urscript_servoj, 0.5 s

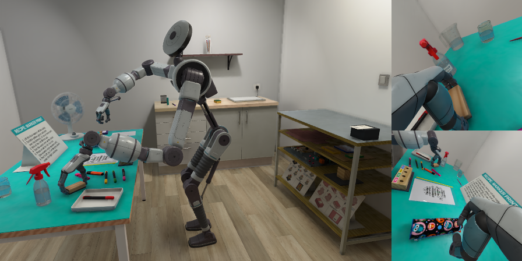R joints 133 59 -130 102 -66 30 150, 708 -279 169, -1 -1 -100, 57 82 -1, 12, tips 24 35 133, 26 81 135, 9 54 93. L joints 41 18 10 96 -6 -85 34, 727 504 26, -1 0 -100, -69 -73 0, 86, tips 21 -5 154, 34 -111 155, 9 -111 154. Torso joints 466. Base. Camera 292 1762 619, -15 -95 -26, -99 16 -3
servoj([2.3164, 1.0313, -2.2718, 1.7858, -1.1576, 0.5304, 2.6249]) # right
rq_move(230) # right
set_thumb([0.024, 0.035, 0.133]) # right
set_index([0.026, 0.081, 0.135]) # right
set_middle([0.009, 0.054, 0.093]) # right
servoj([0.7095, 0.3170, 0.1709, 1.6777, -0.1103, -1.4845, 0.5988]) # left
rq_move(70) # left
set_thumb([0.021, -0.005, 0.154]) # left
set_index([0.034, -0.111, 0.155]) # left
set_middle([0.009, -0.111, 0.154]) # left
set_torso([0.466])
set_base([0.000, 0.000, 0.0000])

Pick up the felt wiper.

servoj([2.3157, 1.0315, -2.2715, 1.7854, -1.1569, 0.5305, 2.6240]) # right
set_thumb([0.024, 0.035, 0.134]) # right
servoj([0.7488, 0.3158, 0.1457, 1.7756, -0.0880, -1.5969, 0.5469]) # left
rq_move(103) # left
set_thumb([0.023, -0.030, 0.153]) # left
set_index([0.033, -0.098, 0.155]) # left
set_middle([0.009, -0.099, 0.153]) # left
set_base([0.000, 0.000, 0.0001])
